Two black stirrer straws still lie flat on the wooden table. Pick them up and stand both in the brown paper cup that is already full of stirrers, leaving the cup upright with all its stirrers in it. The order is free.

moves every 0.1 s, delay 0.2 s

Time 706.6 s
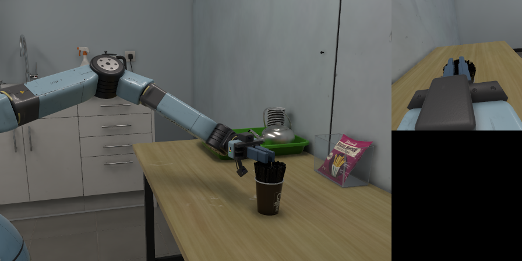C512 R552573505551500414414500449014e424524578

R483467528500500500540
R483465529500500500540
R485468525500500500540
R488475518500500500540
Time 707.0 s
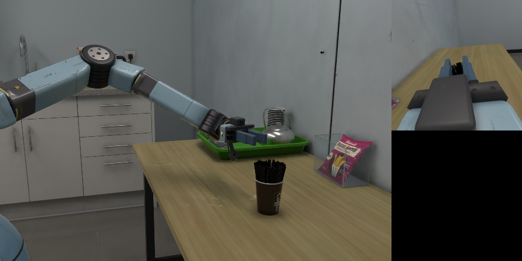C512 R545561516552500414414500448038e415514581

R492482512500500500540
R496490507500500499538
hold
hold
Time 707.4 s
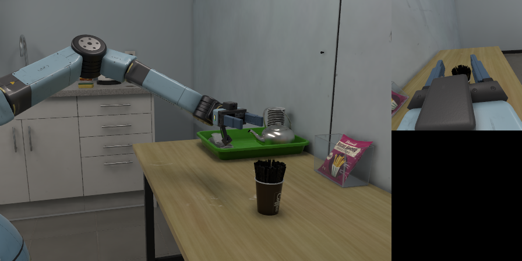C512 R541553522552500414414500448074e410508582

hold
R500499500
hold
hold
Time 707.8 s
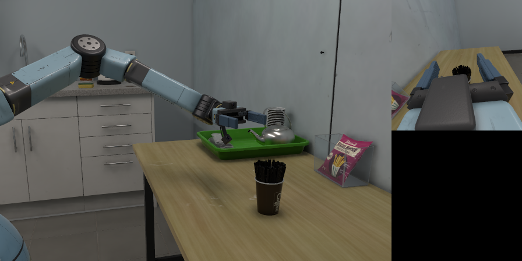C512 R541553522552500414414500448094e410509582

hold
hold
hold
hold
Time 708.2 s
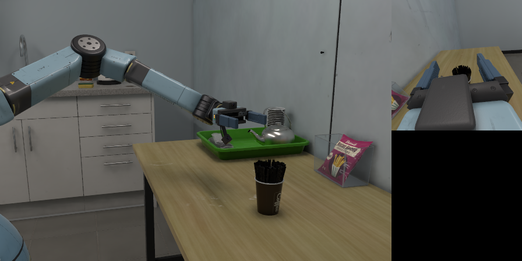C512 R542553522552500414414500448094e410509582

hold
hold
hold
hold
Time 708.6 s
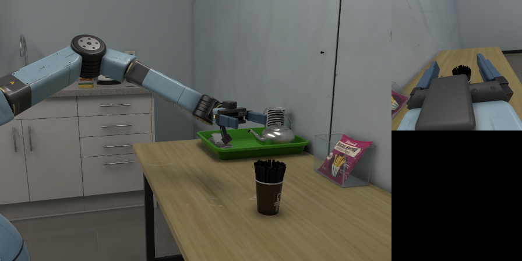C512 R542553522552500414414500448094e410509582

done
